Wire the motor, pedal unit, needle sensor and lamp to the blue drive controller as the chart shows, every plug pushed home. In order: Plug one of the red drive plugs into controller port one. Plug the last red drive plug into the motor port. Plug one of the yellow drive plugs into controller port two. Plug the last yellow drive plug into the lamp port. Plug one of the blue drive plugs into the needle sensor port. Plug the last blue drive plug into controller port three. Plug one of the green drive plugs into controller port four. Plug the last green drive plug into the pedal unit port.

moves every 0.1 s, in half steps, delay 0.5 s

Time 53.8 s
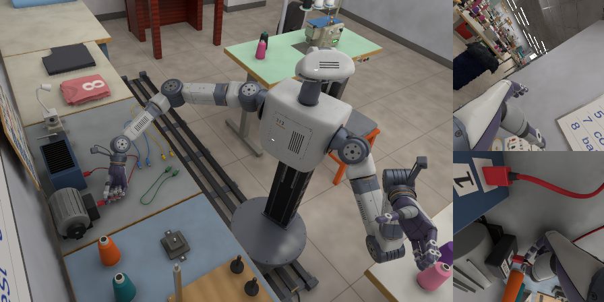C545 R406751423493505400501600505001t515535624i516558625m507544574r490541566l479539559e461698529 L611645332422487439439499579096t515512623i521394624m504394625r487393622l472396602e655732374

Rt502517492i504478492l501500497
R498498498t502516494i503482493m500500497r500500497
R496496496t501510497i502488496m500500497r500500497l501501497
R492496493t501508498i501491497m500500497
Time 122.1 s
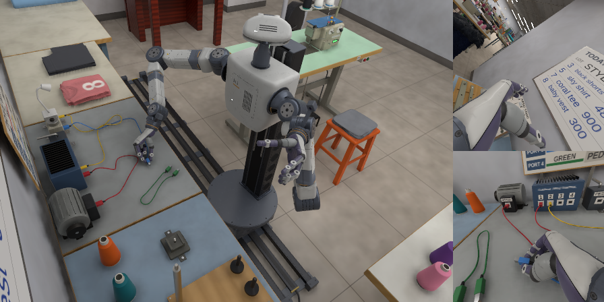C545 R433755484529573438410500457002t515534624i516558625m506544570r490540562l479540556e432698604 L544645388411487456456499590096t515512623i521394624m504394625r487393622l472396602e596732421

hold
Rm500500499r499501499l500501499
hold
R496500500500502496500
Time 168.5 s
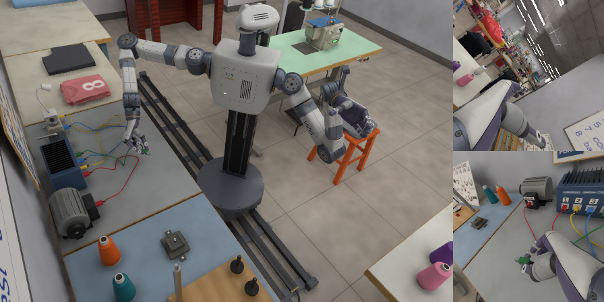C545 R431740482565565460433524430002t515535624i516558625m507545564r490541557l478542552e401683597 L610645433448487415415499552096t515512623i521394624m504394625r487393622l472396602e637732488

R456498523507538484500
R456498523505538484500
R456500523503536482500
R456500525501534480500
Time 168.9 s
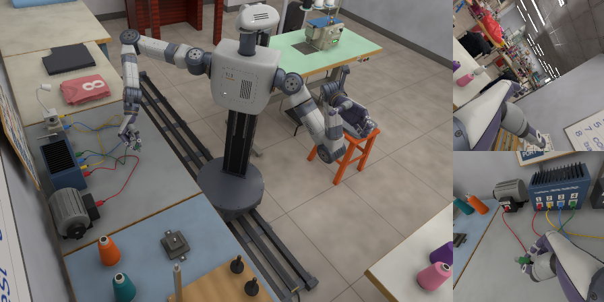C545 R422739486556564448418533452002t515535624i516558625m507545564r490541557l478542552e402680603 L610645433448487415415499552096t515512623i521394624m504394625r487393622l472396602e637732488

R456502525500534476500e510498523
R456504525498532476500
R454504523496530474500
R456506523494528473500
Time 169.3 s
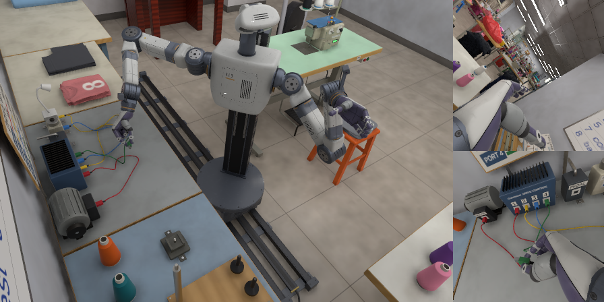C545 R412739491546561436413545480002t515535624i516558625m507545564r490541557l478542552e405678608 L610645433448487415415499552096t515512623i521394624m504394625r487393622l472396602e637731488

R456506523492528471500
R458506523490528471500
R458506523488528471500
R458508523488528471500
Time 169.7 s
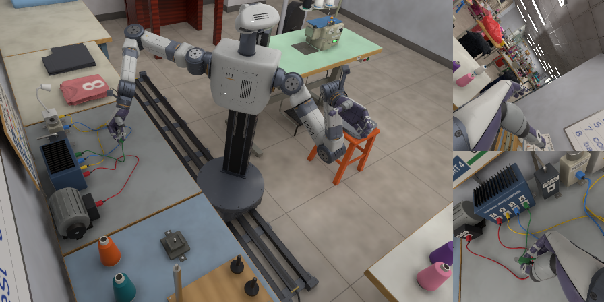C545 R403739496540553425419559499002t515535624i516558625m507545564r490541557l478542552e407677612 L610645433448487415415499552096t515512623i521394624m504394625r487393622l472396602e637732488

R460508523490526471500
R460506523490526471500
R460506521488526471500
R460506521488526471500
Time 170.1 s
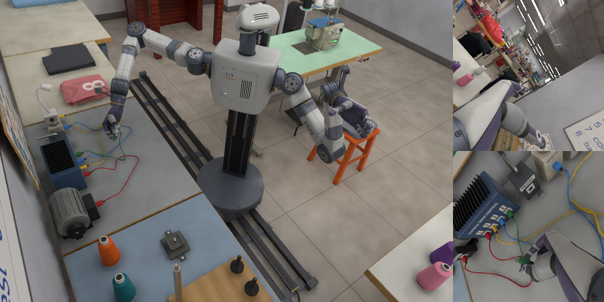C545 R395739499534543416431572508002t515535624i516558625m507545564r490541557l478542552e408676615 L610645433448487415415499552096t515512623i521394624m504394625r487393622l472396602e637732488

R460506521488526471500
R460506521490526471500
R460506521490526471500e505518510
R460506521488526469500
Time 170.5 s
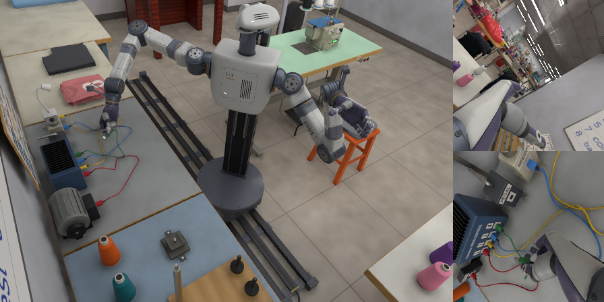C545 R386740504525530408450585514002t515535624i516558625m507545564r490541557l478542552e410675618 L610645433448487415415499552096t515512623i521394624m504394625r487393622l472396602e637732488

R460506521488526469500
R460508519490526471500
R455512515490526473500
R449516508490524473500
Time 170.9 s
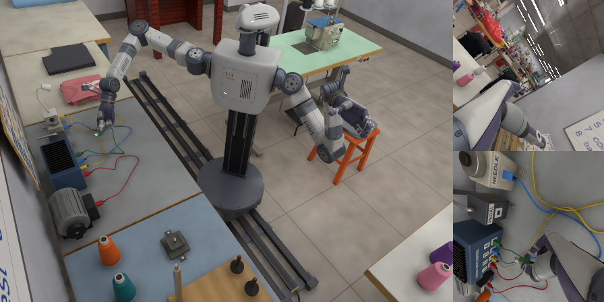C545 R378741508512518402471595514002t515535624i516558625m507545564r490541557l478542552e411676620 L610645433448487415415499552096t515512623i521394624m504394625r487393622l472396602e637732488

R442524494492518479500
R441532480495512488500i502491497m500500499r500501500
R450532474t501510497i502489496r500502499
R462526477t501512496i502488496
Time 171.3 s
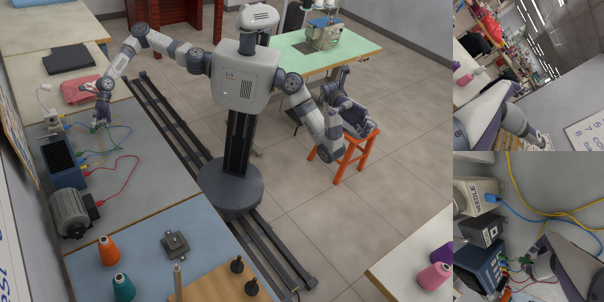C545 R369742512497509400493599510002t515535624i516558625m507545564r490541557l478542552e412680621 L610645433448487415415499552096t515512623i521394624m504394625r487393622l472396602e637732488

R479514486t501510497i501490497
R492506495t501508498i501493498
hold
R500500502
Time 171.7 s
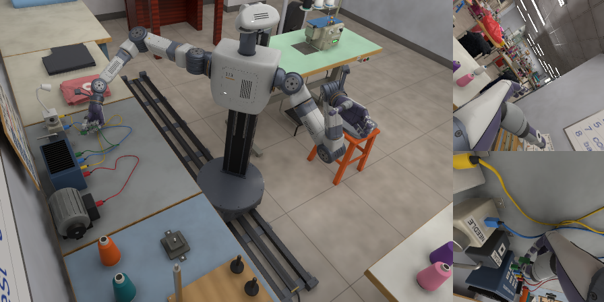C545 R358746511485505401509600503002t515535624i516558625m507545564r490542557l478542552e409684616 L610645433448487415415499552096t515512623i521394624m504394625r487393622l472396602e637732488

hold
R496500500
R490500495504498498500
R486500493
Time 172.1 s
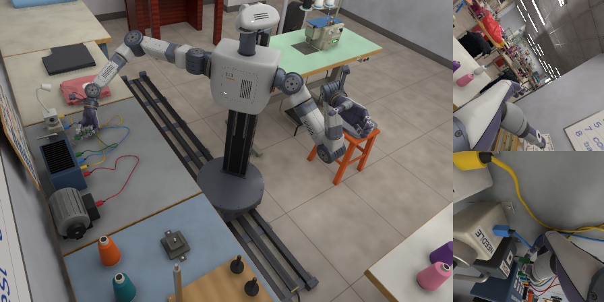C545 R352750508484505401509600503002t515535624i516558625m507545563r490543556l478542551e406685610 L610645433448487415415499552096t515512623i521394624m504394625r487393622l472396602e637732488

R487500491504498498500
R490502493
R492500495
R494500498
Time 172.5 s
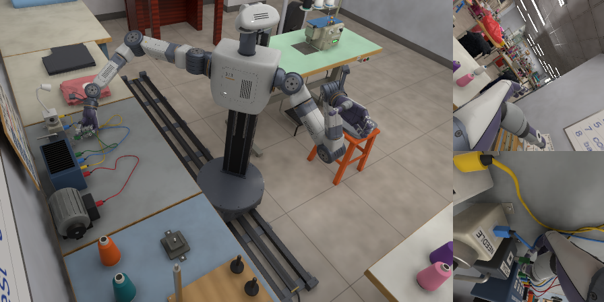C545 R352750508484506401510599504002t515535624i516559625m507545563r490543556l478542551e405685610 L610645433448487415415499552096t515512623i521394624m504394625r487393622l472396602e637732488

R494500496
R494500496
R494498496502500496500
R494498496t501509497i501490497
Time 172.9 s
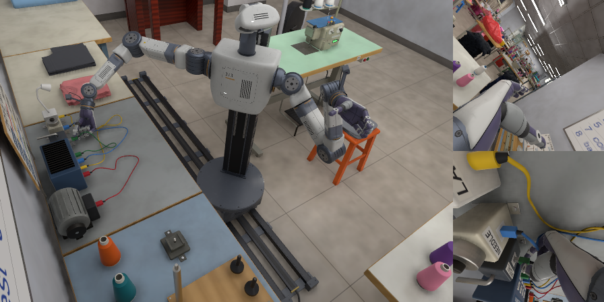C545 R350750506485508401510599506002t515535624i516559626m507545563r490543556l478542551e404685607 L610645433448487415415499552096t515512623i521394624m504394625r487393622l472396602e637732488

R494498496502500496500t502511497i502488496
Rt502513496i502487495
Rt503514495i503485494
Rt503515495i503483494
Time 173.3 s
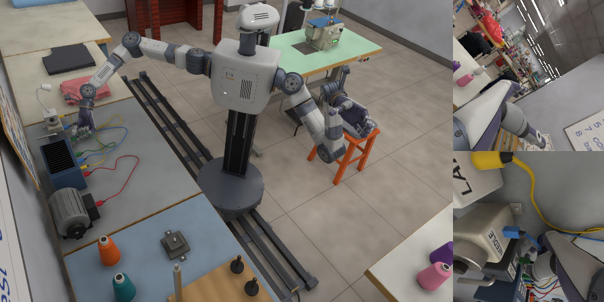C545 R349750506486508401511599507002t514535624i516559625m507545563r490543556l478542551e404685606 L610645433448487415415499552096t515512623i521394624m504394625r487393622l472396602e637732488

Rt503519493i503480492
R492494493505500492500t505530486i506469484
R487490489509500485500t506537480i508463478
R483488485509500487500
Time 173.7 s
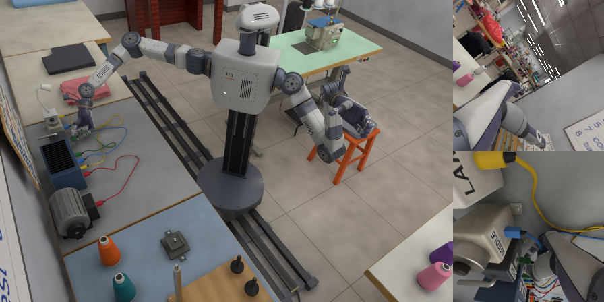C545 R348750506486510401513599508001t514536624i516558625m507545563r490543556l478542551e403685605 L610645433448487415415499552096t515512623i521394624m504394625r487393622l472396602e637732488

R483492483
R481492483i508462478
R481494483
R483494483
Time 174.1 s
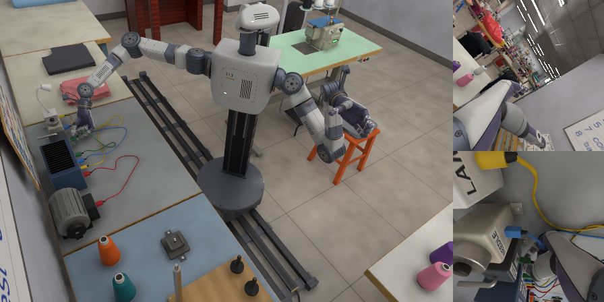C545 R348749505487513402518598511000t514537623i516559625m507545563r490543556l478542551e403685603 L610645433448487415415499552096t515512623i521394624m504394625r487393622l472396602e637732488

R485494485
hold
Rt510529484i509457476
hold
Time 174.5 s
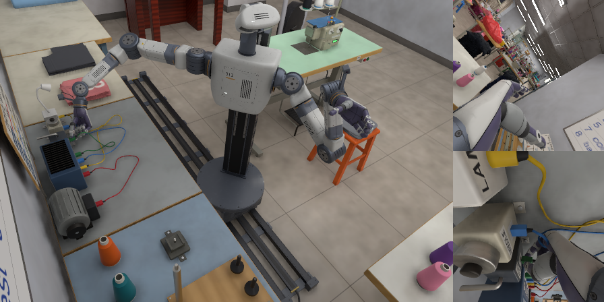C545 R346749504488517402521597514000t510542622i515561626m507545563r490543556l478542551e402685601 L610645433448487415415499552096t515512623i521394624m504394625r487393622l472396602e637732488

hold
hold
R496498496
R500500500500500500500t510528485i508459478
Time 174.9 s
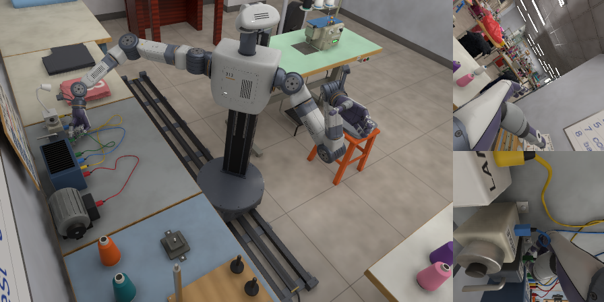C545 R345749503488517402521597514000t509544621i515563626m507545563r490543556l478542551e401685599 L610645433448487415415499552096t515512623i521394624m504394625r487393622l472396602e637731488

R500500500t508519492i506467485m500500502r500499502l501499501
Rt506500500i502487495m500497504r500496504l501498503
Rt505487503i499502499m499499509r500498508l501498505
Rt505485502i499504499r500499507
Rt504485502i499505500m500501506r500500505l500499503
Rm500500502
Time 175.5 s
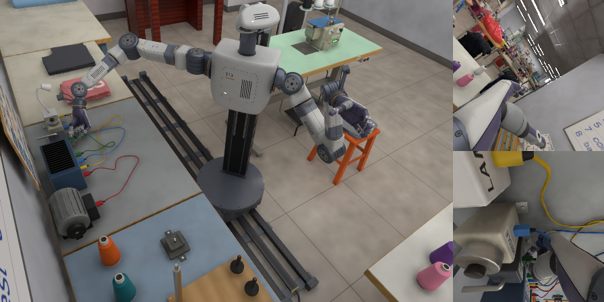C545 R345749504488517402521597514000t510543621i516563626m507545563r490543556l478542551e401685600 L610645433448487415415499552096t515512623i521394624m504394625r487393622l472396602e637732488

Rt504490502i500501500m500500502r500500502l500500502
R498500502i500499500r500500501l500500502
R503496516t505492502
R510492533t506490501i500501500l500500501
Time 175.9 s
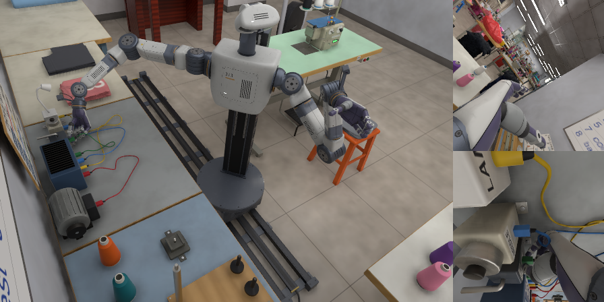C545 R345749504488517402521597514006t513533623i515565625m506543572r490540564l479539556e401685600 L610645433448487415415499552096t515512623i521394624m504394625r487393622l472396602e637732488

R518486548504498504500i500502500
R526482550507492511500t500496500i500506500
R529476542510488521500t497500500e528500556
R528472530514484527500t497499500i500507500
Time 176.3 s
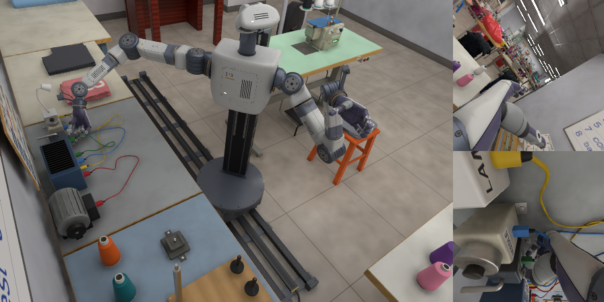C545 R346749504488517402521597514014t513527624i515567625m506543574r490540566l479539559e401685600 L610645433448487415415499552096t515512623i521394624m504394625r487393622l472396602e637732488

R527468518516482529500t498497500i500507500
R525468514518482529500
R523468514518482529500t500493500i500508500
R525468514518482531500t500496500i500504500
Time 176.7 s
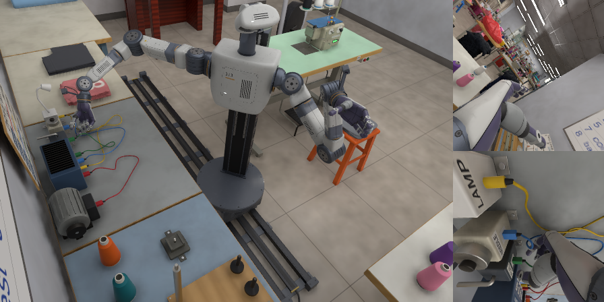C545 R350746513490520402516597518024t518518625i515571626m506544574r490540566l478539559e405684609 L610645433448487415415499552096t515512623i521394624m504394625r487393622l472396602e637732488

R525468514516482531500t500490500i500509500
R525468512516482531500t500495500i500504500
R525468512518482531500t500489500i500510500
R525468512518482531500t500493500
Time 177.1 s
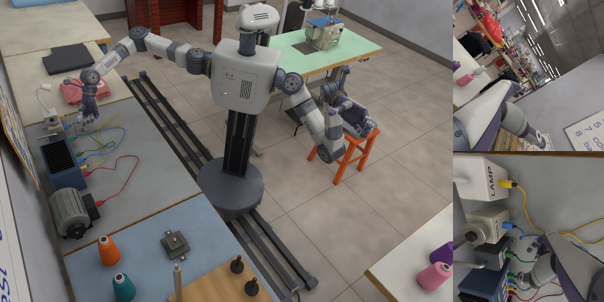C545 R355741517496529404493595529031t515516625i515578626m506544574r490540566l478539559e409682617 L610645433448487415415499552096t515512623i521394624m504394625r487393622l472396602e637732488

R525470514518482529500t500489499i500511499e516492521
R525470514516482529500e515496517
R525470512516482529500t500490499i500509499
R525470510516484529500t500495500i500505500
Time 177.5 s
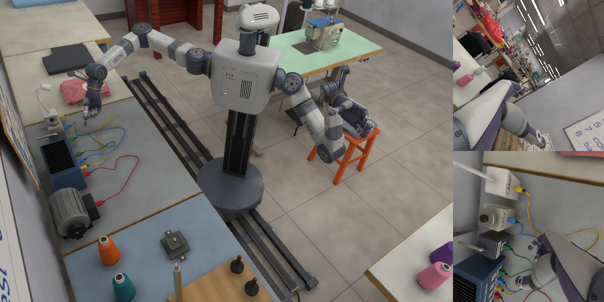C545 R361734521501542409465585539045t515506625i515588626m506544574r490540566l478539559e414679623 L610645433448487415415499552096t515512623i521394624m504394625r487393622l472396602e637732488

R521474510514486525500t500493499i500506499
R517480509511488519500
R510488505505492510500
hold
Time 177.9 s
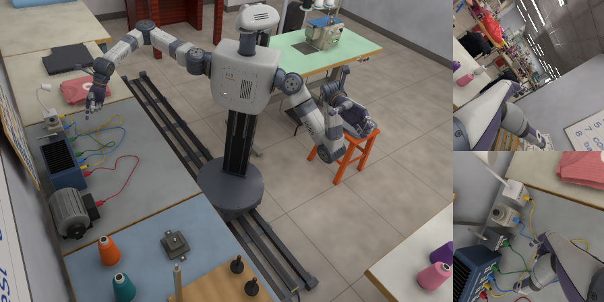C545 R366728524502553415443571542062t515494624i515600625m506544574r490540566l478539559e417677627 L610645433448487415415499552096t515512623i521394624m504394625r487393622l472396602e637731488

hold
R500500500500500500500
R500500500
hold
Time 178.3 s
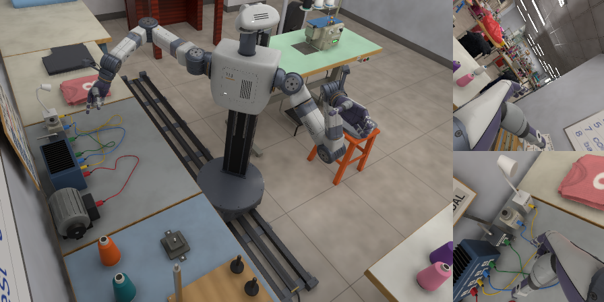C545 R370724525501559419431559542071t515488623i515605624m506544574r490540566l478539559e419675629 L610645433448487415415499552096t515512623i521394624m504394625r487393622l472396602e637731488

hold
hold
hold
hold
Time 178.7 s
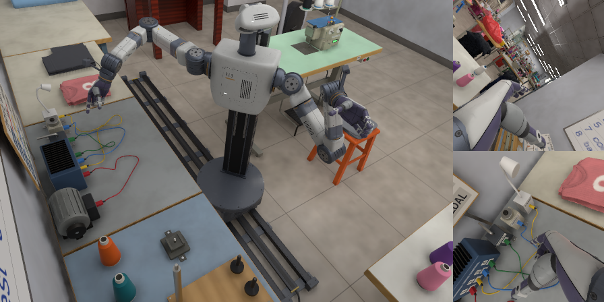C545 R370724525501559420430558542072t515488623i515605624m506544574r490540566l478539559e419675630 L610645433448487415415499552096t515512623i521394624m504394625r487393622l472396602e637732488

hold
hold
hold
hold
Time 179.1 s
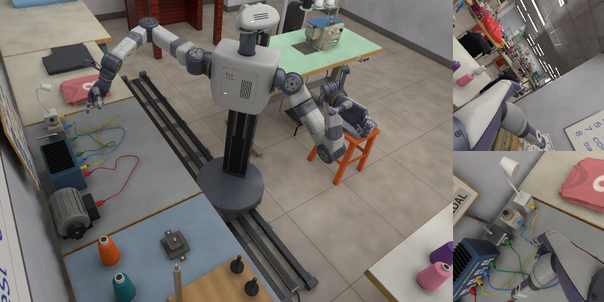C545 R370724525501559420431558542072t515488623i515605624m506544574r490540566l478539559e419675630 L610645433448487415415499552096t515512623i521394624m504394625r487393622l472396602e637732488

done
